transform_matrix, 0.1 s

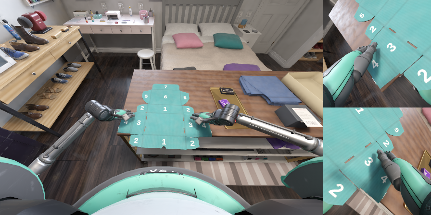R 328 -215 838, -26 -6 -96, 95 18 -27, 29, tips 55 104 74, 27 143 97, 4 153 102, -18 145 97, -40 123 85. L 345 217 837, -27 7 -96, -93 23 28, 29, tips 55 -104 74, 26 -142 99, 5 -155 100, -18 -145 98, -40 -123 85. Base. Head 0 52. Camera 74 7 1379, 60 -1 -80, 0 -100 1
right matrix: -0.187 0.947 -0.261 0.328 0.982 0.177 -0.063 -0.215 -0.013 -0.268 -0.963 0.838; gripper: 0.029; thumb: 0.055 0.104 0.074; index: 0.027 0.143 0.097; middle: 0.004 0.153 0.102; ring: -0.018 0.145 0.097; little: -0.040 0.123 0.085
left matrix: -0.239 -0.933 -0.269 0.345 -0.971 0.229 0.069 0.217 -0.003 0.277 -0.961 0.837; gripper: 0.029; thumb: 0.055 -0.104 0.074; index: 0.026 -0.142 0.099; middle: 0.005 -0.155 0.100; ring: -0.018 -0.145 0.098; little: -0.040 -0.123 0.085
base: 0.000 0.000 0.000
head: -0.001 0.900

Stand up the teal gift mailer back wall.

right matrix: -0.193 0.941 -0.278 0.322 0.981 0.183 -0.063 -0.214 -0.009 -0.285 -0.959 0.836; gripper: 0.031; middle: 0.007 0.155 0.097
left matrix: -0.228 -0.931 -0.285 0.328 -0.974 0.218 0.066 0.228 0.001 0.293 -0.956 0.836; gripper: 0.027; index: 0.027 -0.144 0.094; middle: 0.004 -0.149 0.107; little: -0.040 -0.122 0.086
